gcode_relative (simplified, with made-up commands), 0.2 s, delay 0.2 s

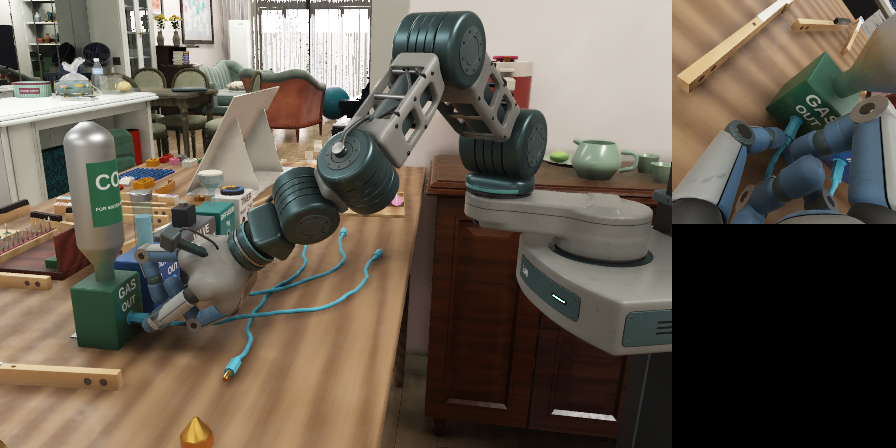R 744 91 34, 73 -25 -63, -32 -95 0, 2, tips 0 -11 157, 21 0 125, 0 10 159, 23 0 99. Base. Camera 615 820 380, -14 -95 -29, -99 15 0

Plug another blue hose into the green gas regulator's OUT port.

G91 G1 X4.4 Y-3.7 Z1.4 A0.0 B0.0 C0.0 S0.1
M100 (thumb) 0.0 -4.8 4.9
M100 (middle) 0.0 9.5 3.4
M100 (base) -0.2 0.0 0.1
